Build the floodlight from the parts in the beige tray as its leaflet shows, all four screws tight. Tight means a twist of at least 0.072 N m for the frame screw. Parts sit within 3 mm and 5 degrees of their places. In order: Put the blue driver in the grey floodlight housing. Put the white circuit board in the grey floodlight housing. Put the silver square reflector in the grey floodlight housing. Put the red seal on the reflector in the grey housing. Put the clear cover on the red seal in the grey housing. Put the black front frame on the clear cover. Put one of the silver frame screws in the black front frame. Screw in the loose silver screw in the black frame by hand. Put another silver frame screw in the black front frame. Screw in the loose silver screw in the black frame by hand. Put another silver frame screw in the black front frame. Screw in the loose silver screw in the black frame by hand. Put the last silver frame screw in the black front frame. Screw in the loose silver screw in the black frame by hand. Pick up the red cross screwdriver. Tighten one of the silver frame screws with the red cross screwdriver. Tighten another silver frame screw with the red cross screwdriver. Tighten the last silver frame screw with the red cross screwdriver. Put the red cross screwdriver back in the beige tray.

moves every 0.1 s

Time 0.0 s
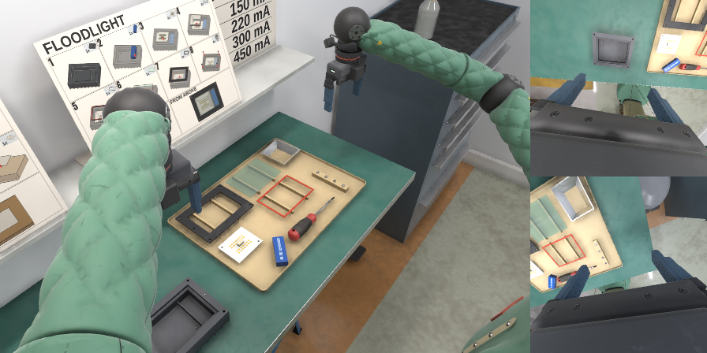C542 R551656496500600500575500566110e666654498 L455629361500600500575500566110e478571236

R501499499 L501499499
hold
L501498499
L500498498
L499498496501500500500
L499497495
L498497493502500501500
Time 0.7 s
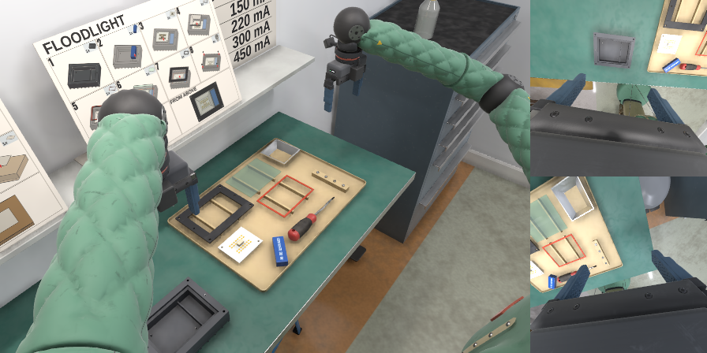C542 R551656496500600500575500566110e666654498 L454629360500600501575499566110e478572234

L497497492e500502497
L496498490502500500500e501501497
L495497490502500500500
L495497489503500501500
L494498487503500501500e499506492
